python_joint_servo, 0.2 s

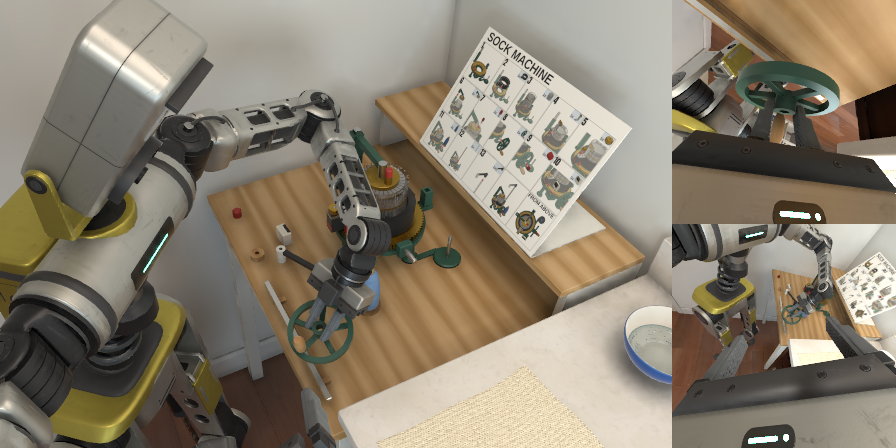R joints 108 69 -88 90 -20 99 -107, 356 -239 468, -34 81 -48, 66 57 49, 110. L joints 66 59 -89 116 101 -72 115, 296 158 115, -34 -37 -86, 87 -46 -15, 28. Torso joints 477. Base. Camera 503 -518 1061, -18 70 -69, 97 25 0
right.servo_j([1.894, 1.203, -1.532, 1.574, -0.355, 1.734, -1.864])
right.gripper.move(0.110)
left.servo_j([1.149, 1.023, -1.549, 2.023, 1.755, -1.250, 2.013])
left.gripper.move(0.028)
torso.move(0.477)
base.move(0.000, 0.000, 0.000)

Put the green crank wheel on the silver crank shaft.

right.servo_j([1.892, 1.203, -1.533, 1.571, -0.356, 1.735, -1.867])
left.servo_j([1.184, 0.943, -1.552, 1.952, 1.742, -1.309, 2.109])
left.gripper.move(0.000)
